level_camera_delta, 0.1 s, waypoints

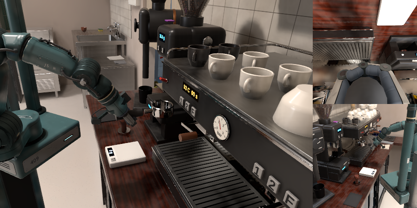R -51 387 667, 55 80 22, -38 1 93, 0, tips 0 13 98, 10 -16 81, -10 -17 82. Camera 501, 1 42 91, 100 -3 0

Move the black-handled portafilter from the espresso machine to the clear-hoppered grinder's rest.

R467494597500499500501t500510490i500498500m500493489
